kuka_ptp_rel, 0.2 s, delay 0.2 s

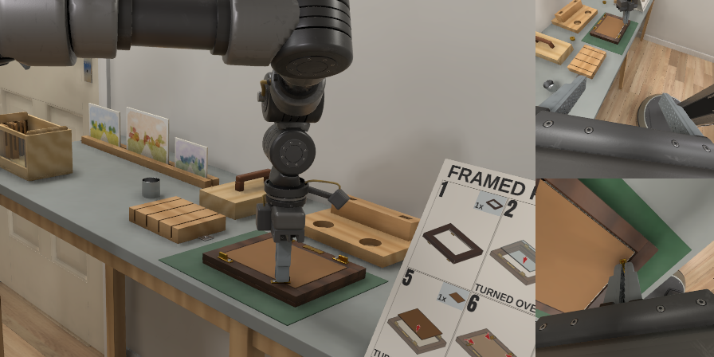R joints 92 60 -123 95 -59 -1 4, 462 -483 36, 0 0 -100, -86 -50 0, 3. L joints 79 46 -66 106 -60 27 -122, 505 125 303, -7 -81 -58, -98 15 -9, 110. Torso joints 766. Camera -573 -896 525, 88 38 -29, 41 -91 4

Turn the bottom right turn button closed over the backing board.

R: PTP_REL {A1 -1.01, A2 -0.31, A3 1.30, A4 -0.80, A5 -0.63, A6 0.28, A7 -10.05}
R: GRIP(0.2)
L: PTP_REL {A1 -0.15, A2 0.00, A3 -0.10, A4 0.01, A5 0.11, A6 -0.12, A7 -0.12}
SET_torso({t1 1.7})
